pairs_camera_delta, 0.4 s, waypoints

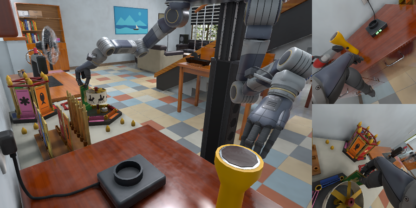R -373 -96 981, -11 92 38, -97 -17 14, 1, tips 15 38 125, 24 55 125, 6 53 125, -10 43 56, -22 42 51. L 264 110 508, -1 93 37, 78 -23 59, 96, tips 15 12 123, 21 -106 124, 4 -106 125, -13 -107 122, -28 -104 102. Base. Camera 1181, 1 -93 -37

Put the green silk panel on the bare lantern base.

R: position x=+0 y=+0 z=+0 rotation rx=+0.0 ry=-0.1 rz=+0.0 grip=+14 thumb thumb_x=-1 thumb_y=-8 thumb_z=+0 index index_x=+0 index_y=+8 index_z=+0 middle middle_x=+0 middle_y=+10 middle_z=+1 ring ring_x=+0 ring_y=-2 ring_z=+4 little little_x=+0 little_y=-1 little_z=+2 | L: position x=+0 y=+0 z=+0 | base forward=+0 left=+0 turn_left=+0.0
